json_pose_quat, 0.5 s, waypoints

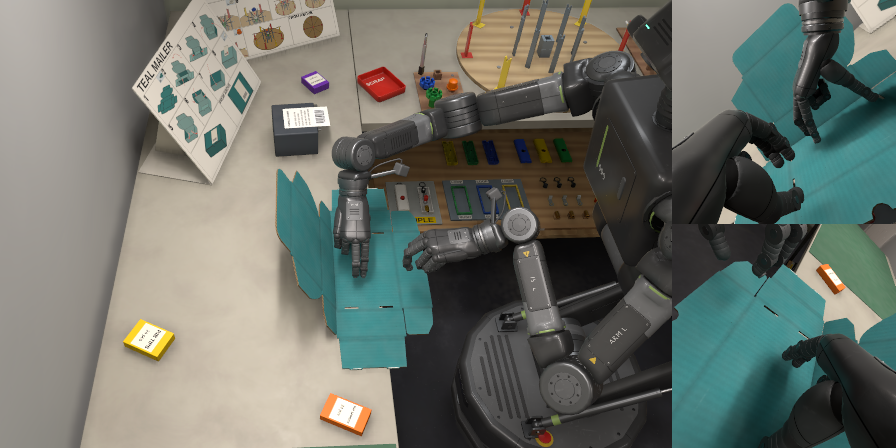R 579 -25 788, 0 -2 -100, 4 100 -2, 96, tips 15 -10 124, 24 104 125, 7 105 125, -10 40 66, -21 39 60. L 462 60 844, 42 1 -91, -91 2 -42, 29, tips 15 -25 124, 23 -68 125, 6 -68 125, -10 -40 66, -21 -39 59. Base. Camera 704 887 1922, -5 -66 -75, -100 5 2
{"right": {"position": [0.579, -0.025, 0.788], "rotation": [0.001, -0.020, -1.000, 0.008], "gripper": 0.096, "thumb": [0.015, -0.010, 0.124], "index": [0.024, 0.104, 0.125], "middle": [0.007, 0.105, 0.125], "ring": [-0.010, 0.040, 0.066], "little": [-0.021, 0.039, 0.060]}, "left": {"position": [0.462, 0.060, 0.844], "rotation": [0.157, -0.684, 0.697, -0.148], "gripper": 0.029, "thumb": [0.015, -0.025, 0.124], "index": [0.023, -0.068, 0.125], "middle": [0.006, -0.068, 0.125], "ring": [-0.010, -0.040, 0.066], "little": [-0.021, -0.039, 0.059]}, "base": [0.000, 0.000, 0.000]}

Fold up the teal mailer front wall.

{"right": {"middle": [0.007, 0.104, 0.125], "ring": [-0.010, 0.040, 0.067]}, "left": {"position": [0.424, -0.004, 0.789], "rotation": [0.273, -0.697, 0.618, -0.239], "gripper": 0.028, "index": [0.023, -0.069, 0.126], "middle": [0.006, -0.068, 0.126], "ring": [-0.010, -0.040, 0.064], "little": [-0.021, -0.039, 0.060]}, "base": [0.001, 0.000, 0.000]}
